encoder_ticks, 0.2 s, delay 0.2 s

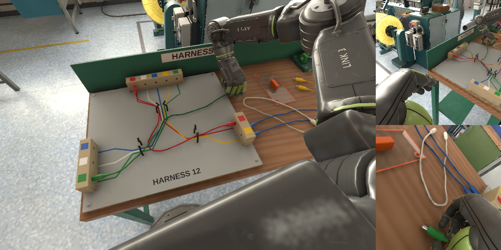R joints 100 39 -128 68 -62 101 5, 454 -360 6, 0 5 -100, -97 -24 -1, 10, tips 17 29 106, 17 65 108, 6 44 74, -10 40 66, -21 39 60. L joints -34 109 31 61 160 -96 -42, 394 456 258, -34 -51 -79, -77 64 -8, 96, tips 15 12 123, 21 -106 124, 4 -106 125, -13 -107 122, -28 -104 102. Torso joints 411. Base. Head -23 57. Camera 88 -26 487, 51 -21 -84, -39 -92 0
3190,2496,588,2818,1337,3193,2107,10,17,29,106,17,65,108,6,44,74,-10,40,66,-21,39,60,1664,3283,2401,2737,3865,950,1572,96,15,12,123,21,-106,124,4,-106,125,-13,-107,122,-28,-104,102,411,0,0,2048,1788,2693

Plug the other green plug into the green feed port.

3184,2496,588,2813,1335,3189,2102,9,17,31,106,18,62,108,6,44,74,-10,40,65,-21,39,60,1665,3283,2401,2737,3865,950,1572,96,15,12,123,21,-106,124,4,-106,125,-13,-107,122,-28,-104,102,411,0,0,2048,1789,2692
